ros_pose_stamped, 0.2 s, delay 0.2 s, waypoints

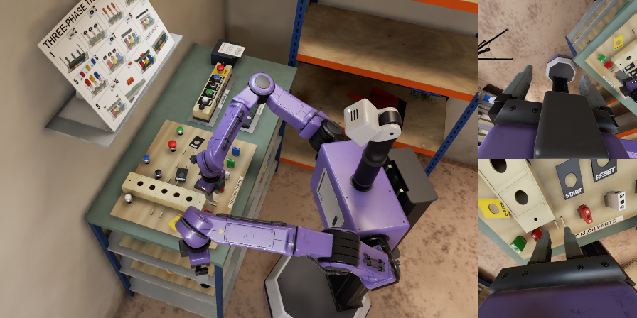R 486 -186 85, -1 -1 -100, -70 -71 1, 28. L 565 161 320, 0 0 -100, 0 -100 0, 94. Base. Camera 568 611 1397, -13 -58 -81, -98 18 3
right_pose: {position: {x: 0.4863, y: -0.1857, z: 0.0855}, orientation: {x: 0.925, y: -0.379, z: -0.004, w: 0.006}}
right_gripper: {position: 0.0278}
left_pose: {position: {x: 0.5646, y: 0.1606, z: 0.3199}, orientation: {x: -1.000, y: 0.000, z: 0.000, w: 0.000}}
left_gripper: {position: 0.0940}
base: {forward: 0.0000, left: 0.0000, turn_left: 0.000}

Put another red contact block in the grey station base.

right_pose: {position: {x: 0.5117, y: -0.1354, z: 0.0715}, orientation: {x: 0.964, y: -0.266, z: 0.001, w: 0.002}}
left_pose: {position: {x: 0.5647, y: 0.1602, z: 0.3209}, orientation: {x: -1.000, y: 0.000, z: 0.000, w: 0.000}}
base: {forward: 0.0000, left: 0.0000, turn_left: 0.001}
